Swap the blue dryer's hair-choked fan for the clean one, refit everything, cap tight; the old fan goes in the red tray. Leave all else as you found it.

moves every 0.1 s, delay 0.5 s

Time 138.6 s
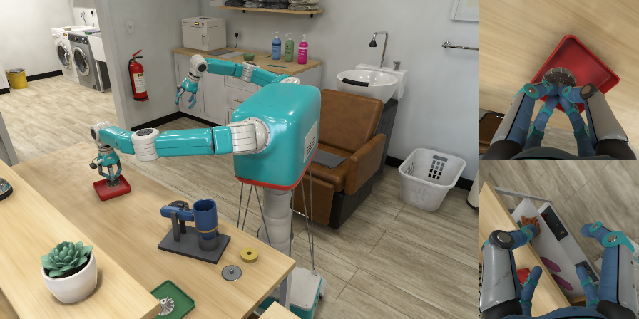C529 R428639657456589511571543444077t500455623i546500623m500546623r455500623e512611687 L364684547497600501412498452003t500507620i510500622m500491621r492500621e422624502

L496519504
L498514502
L500510501500500501500
L500507500
L501504499t500478482i466500469m500532470r532500470
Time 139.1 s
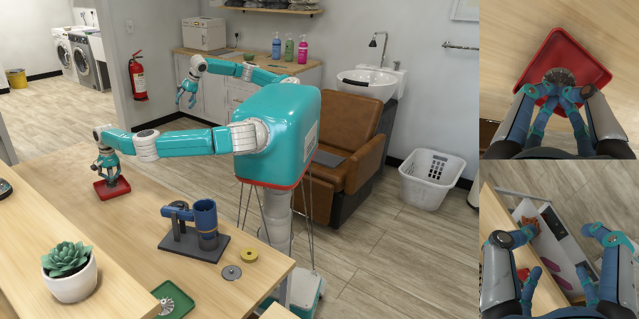C529 R428639657456589511571543444077t500455623i546500623m500546623r455500623e512611687 L360689551489599504413492452003t500507620i510500622m500491621r492500621e423626504

L501504499t500476479i463500463m500535465r535500465
Lt500473475i461500457m500537459r537500459
Lt500472474i460500455m500538456r538500456
L501503499i460500456m500538457
Lt500480483i467500470m500531471r531500471
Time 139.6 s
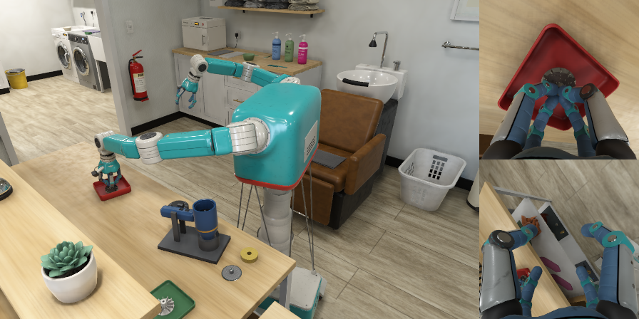C529 R428638657456589511571543444077t500455623i546500623m500546623r455500623e512611687 L359695552487599505413491452003t500507621i510500622m500491621r492500621e424630508

Lt500497496i488500491m500511492r510500492
Lt500510502i507500501m500492501r491500501
Lt500513503i510500502m500489502r488500502
Lt500514505i512500503m500486504r487500503
Li508500502m500492502r493500502
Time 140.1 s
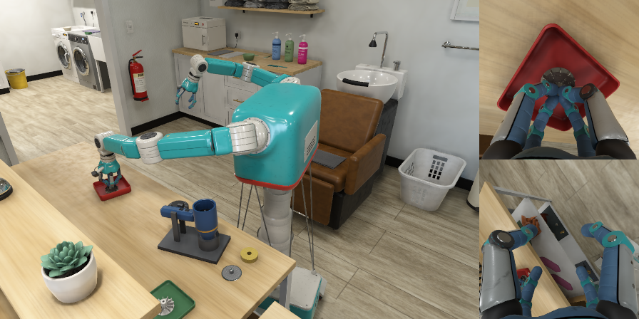C529 R428639657456589511571543444077t500455623i546500623m500546623r455500623e512611687 L359695552487599505413491452003t500507621i510500622m500491621r492500621e424630508

L501498500t500502501i502500501m500497501
L502495500t500499500
L502484499i499500500m500501500
L504473496
L509470485500500502500r501500500
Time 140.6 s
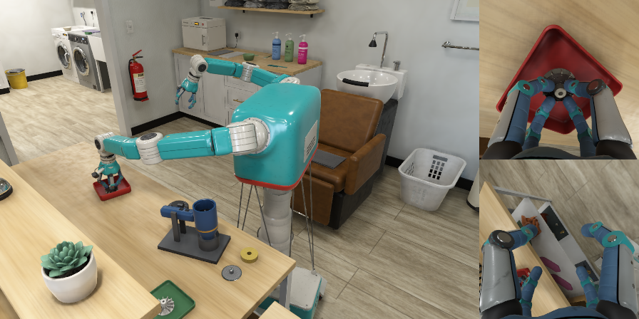C529 R428639657456589511571543444077t500455623i546500623m500546623r455500623e512611687 L359696552487599505413491452026t500520623i520500623m500480623r480500623e424630508

L514472474500500504500
L519479461500500507500
L524487450500500509500
L527492445499500509500
L527493445499500509500
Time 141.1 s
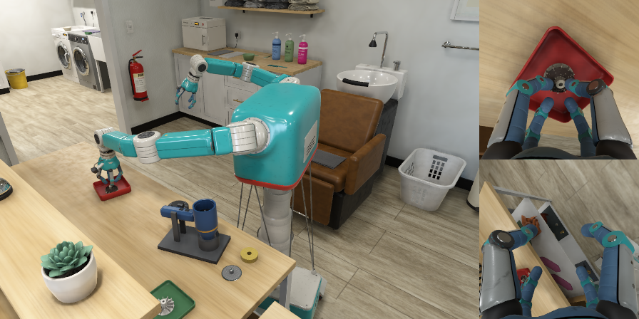C529 R428639657456589511571542444077t500455623i546500623m500546623r455500623e512611687 L361687549486599505413490452025t500519623i519500623m500481623r480500623e422625499

L527493446499500508500
L528494446498500506500
L528495446497500504500
L528495446497500503500
L528496446496499502500
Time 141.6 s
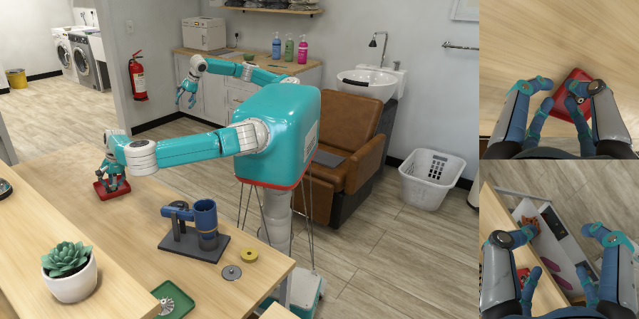C529 R428639657456589511571543444077t500455623i546500623m500546623r455500623e512611687 L374681523470595503416475452025t500519623i519500623m500481623r481500623e430617463

L528497446496499501500
L529497447495499500500
L529498447494499498500
L529499447494499497500
L529499447495499497500
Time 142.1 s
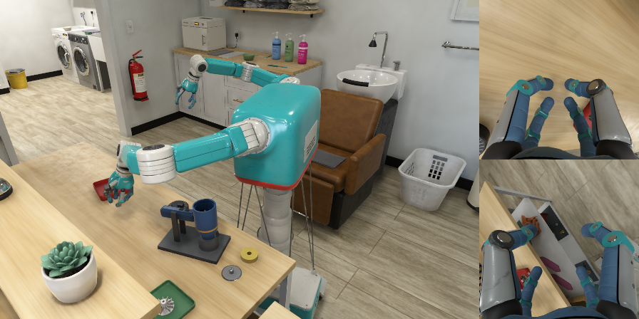C529 R428639657456589511571543444077t500455623i546500623m500546623r455500623e512611687 L390679493462592497419465453025t500519623i519500623m500481623r481500623e449606438

L530499448496499496500
L530499449497499496500e536479495
L529500450498499495500
L529501451499500494500
R501499500 L530502450500500493500
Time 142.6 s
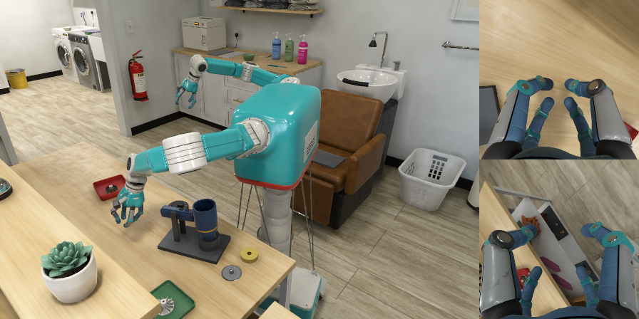C529 R428639657456589511571543444077t500455623i546500623m500546623r455500623e512611687 L406678464465593488419463455025t500519623i519500623m500481623r481500623e471591429

L530502452502500492500
L530502453504500490500e518494501
L530503453505500489500e515500498
L529504455506500489500e511504496
L529504456507500489500e507508495
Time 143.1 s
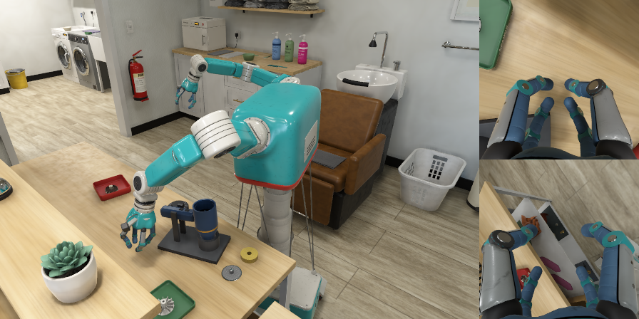C529 R428639657456589511571543444077t500455623i546500623m500546623r455500623e512611687 L424679436475596485416471454025t500519623i519500623m500481623r481500623e489580428

L524503464506501491500
L517502475504501494500
L510501486502501497500
hold
hold
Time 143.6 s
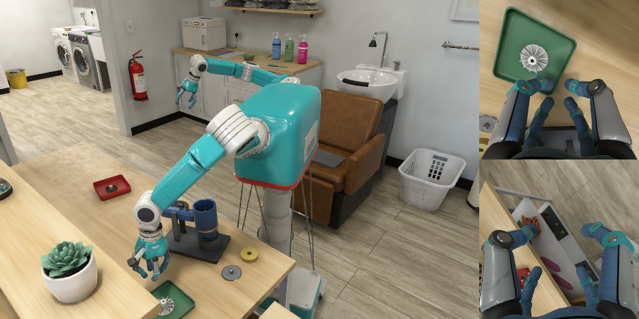C529 R428638657456589511571543444077t500455623i546500623m500546623r455500623e512611687 L440681414492600494413490452025t500519623i519500623m500481623r481500623e496579428

hold
hold
hold
L500499500
hold
